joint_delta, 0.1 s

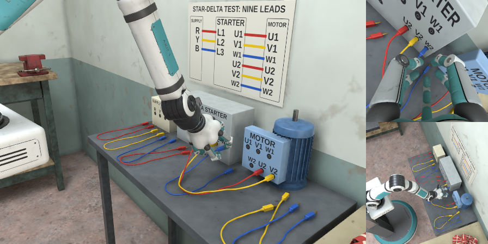R joints 25 39 119 -44 -28 129, 642 -177 98, 72 3 -69, -18 -96 -23, 37, tips 0 -27 147, 26 -9 146, 16 22 147, -16 21 147, -26 -8 146. Torso joints 718. Base. Camera -56 -674 493, 69 63 -35, 68 -74 0

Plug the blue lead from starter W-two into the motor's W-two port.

R530555427339500586501t500500500i500500500m501500500r500500500l501500501 B500500500
